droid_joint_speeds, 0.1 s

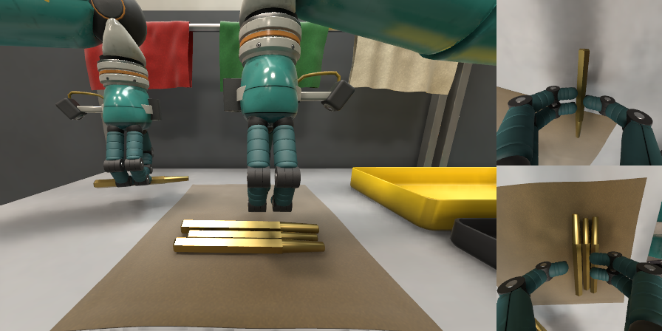R joints 101 41 -62 116 -90 100 97, 388 -20 47, 0 0 -100, -100 1 0, 27, tips 0 -23 130, 12 21 130, -12 22 131. L joints 93 65 -58 112 -90 95 82, 472 178 41, 1 -1 -100, 97 26 1, 7, tips 0 14 130, 12 -10 130, -12 -10 131. Torso joints 411. Base. Head 0 13. Camera 193 0 133, 98 0 -22, 0 -100 0

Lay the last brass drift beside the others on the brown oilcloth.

[-0.11, 0.34, 0.10, 0.25, 0.08, 0.01, -0.09, 0.79, 0.000, 0.000, 0.000, 0.000, 0.000, 0.000, 0.000, 0.000, 0.000, 0.08, -0.23, -0.03, 0.24, 0.02, 0.07, 0.23, 1.00, 0.000, 0.000, 0.000, 0.000, 0.000, 0.000, 0.000, 0.000, 0.000, 0.000, 0.000, 0.000, 0.00, 0.00, 0.00]
